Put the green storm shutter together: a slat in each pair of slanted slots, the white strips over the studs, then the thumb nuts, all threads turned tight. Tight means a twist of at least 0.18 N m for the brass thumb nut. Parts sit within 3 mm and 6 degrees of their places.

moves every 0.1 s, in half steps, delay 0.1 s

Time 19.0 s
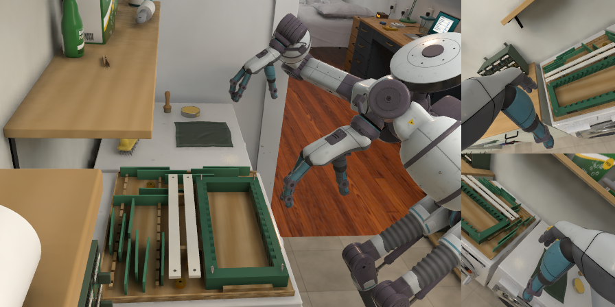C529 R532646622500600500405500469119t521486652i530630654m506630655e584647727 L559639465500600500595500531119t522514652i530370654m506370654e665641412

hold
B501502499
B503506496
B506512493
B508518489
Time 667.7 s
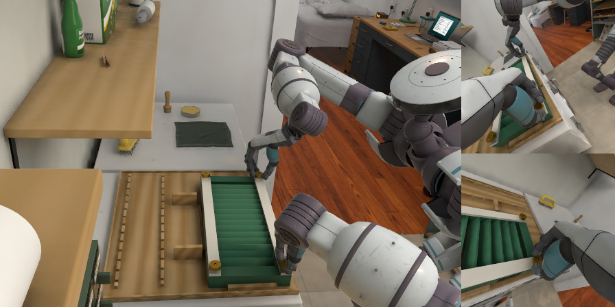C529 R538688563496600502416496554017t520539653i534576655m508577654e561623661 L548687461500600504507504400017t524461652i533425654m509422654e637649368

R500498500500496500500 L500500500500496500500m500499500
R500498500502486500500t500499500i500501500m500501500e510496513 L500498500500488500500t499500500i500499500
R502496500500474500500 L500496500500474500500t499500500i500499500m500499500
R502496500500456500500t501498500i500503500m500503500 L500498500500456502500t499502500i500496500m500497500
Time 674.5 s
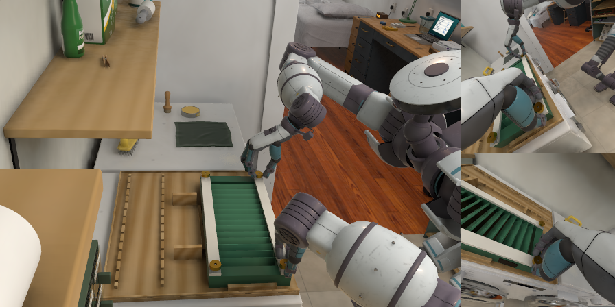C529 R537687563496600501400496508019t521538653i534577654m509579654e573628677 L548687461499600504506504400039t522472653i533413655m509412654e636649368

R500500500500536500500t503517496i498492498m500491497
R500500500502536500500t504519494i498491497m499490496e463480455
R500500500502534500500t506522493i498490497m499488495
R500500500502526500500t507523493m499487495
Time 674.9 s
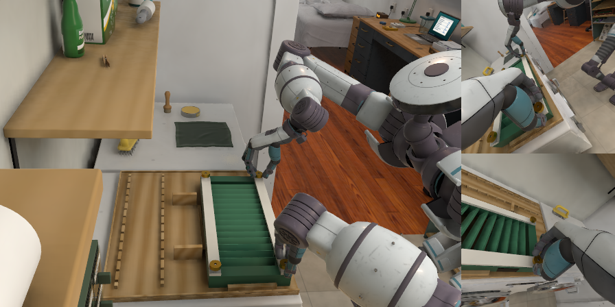C529 R538687563496600501406496533017t518540652i534576654m509580654e566625669 L548687461500600504506504400039t522472653i533413655m509412654e636649368

R500500502500518500500
R500500502500514500500
R500500502502512498500
R500500502502512498500t509522493
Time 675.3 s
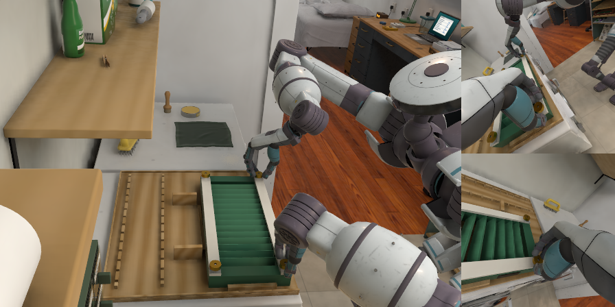C529 R538687563496600502412496547016t517540652i535575654m509579654e562623664 L548687461499600504506504400039t522472653i533413655m509412654e636649368

R500500502500512500500
R502500502500508500500
hold
hold
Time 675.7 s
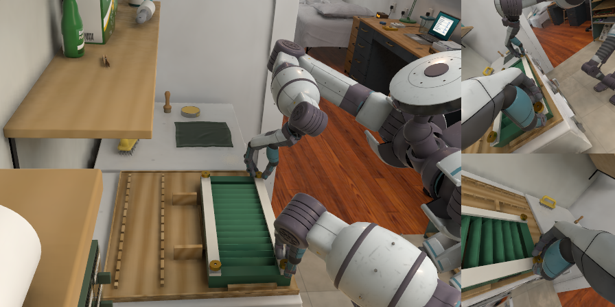C529 R537687563496600502415496553016t520541653i535575654m509579654e560623661 L548687461500600505506505400039t522472653i533413655m509412654e636649368

R500500502500500500500
hold
R502500502
hold
Rt504513496i498494498m500492497
R502500504500498500500t501502500i500499500m500498500
Rt500499500i500501500m500501500
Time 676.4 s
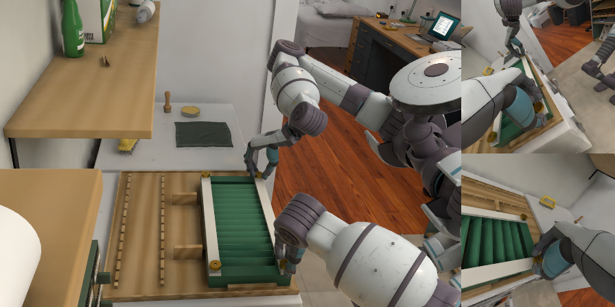C529 R537687563496600503415496553016t520540653i535575654m509580654e560623661 L548687461500600505506505400039t522472653i533413655m509412654e636649368

hold
R502500502500494500500t500500499i500501500
R502498502500482500500t500499500i499501500m500501500
R502498502500468500500t500497500i500504500m500504500
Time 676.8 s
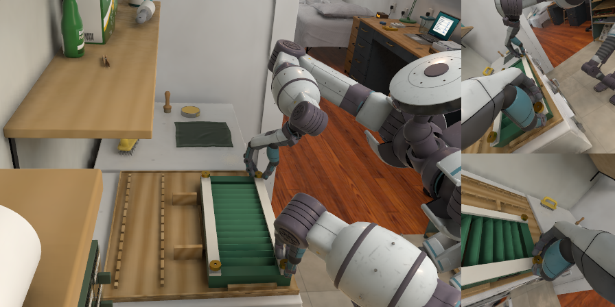C529 R537687563496600502413496549021t520538653i535577654m509581654e561623662 L548687461500600505506505400039t522472653i533413655m509412654e636649368

R502498502500452500500t500496500m500505500
R502498502500440500500i500503499m500503500e560522574
R498498502498434498500i499502500m500500499
R496498502498440498500t501499500i499502500m500498500
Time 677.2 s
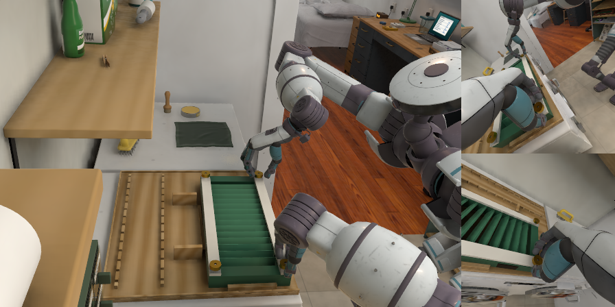C529 R538687563496600502401496515028t520534653i535581654m509585655e569627672 L548687461499600505506505400039t522472653i533413655m509412654e636649368

R498500502498452500500e554526553
R500502500498468502500
R500502500498484502500t501499500
hold
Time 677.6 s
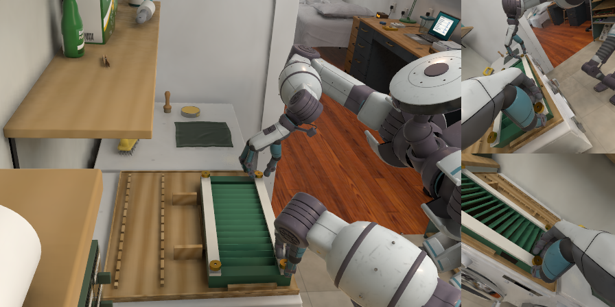C529 R537687563497600501401497484029t521534653i534583654m509583654e579632683 L548686461499600505506505400039t522472653i533413655m509412654e636649368

hold
Ri499501501
hold
Rt500501500i499498500m500497500
Rt500505501i500494500m500494500
Rt500508501i500494500m500495500
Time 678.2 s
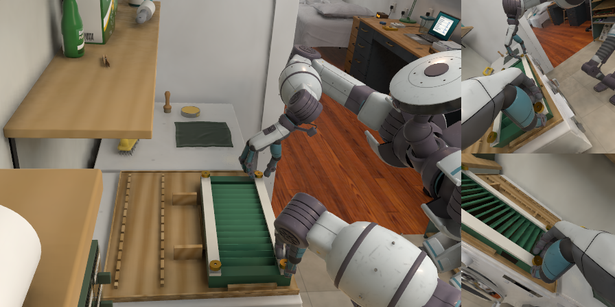C529 R537687563496600500401496484029t522533653i533583655m509583655e581632684 L548687461499600504506505400039t522472653i533413655m509412654e636649368

Rt500506500i500495500m500495500
Rt500501500m500499500
Rt500508497i500496498m500496498
Rt501517494i499492497m500491496
R500500500500504500500t502525491i498489496m499488494
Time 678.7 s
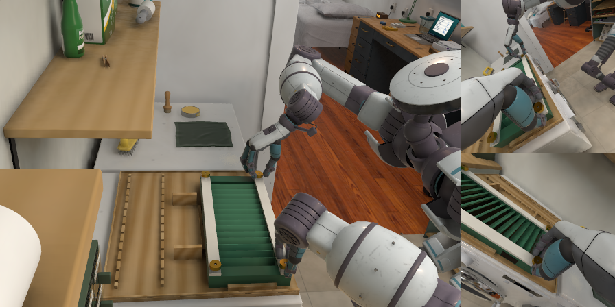C529 R537687563496600500401496484021t522537654i534577655m509579655e581632684 L548687461499600504506505400039t522472653i533413655m509412654e636649368

R500500500500512500500m499488495
R498498500500520500500
R498498500500526500500t501518495i499492498m500491497e475480475
R498498500500528500500t502517495i499493498
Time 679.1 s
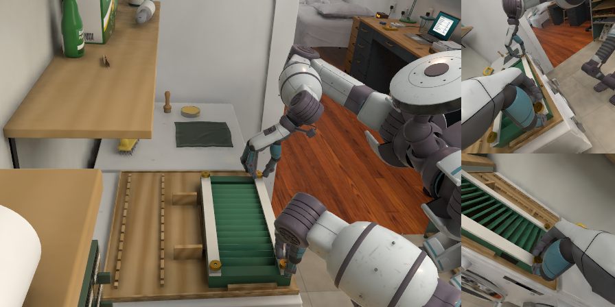C529 R537688563497600500400497492017t521539653i533576654m509578654e578632682 L548687461499600504506504400039t522472653i533413655m509412654e636649368

R498498500500528500500t504519494i499492498m500490496
R498498500500528500500t505522493i498491497m499489495
R500498502502528500500t506523493m499488495
R500500502502526500500
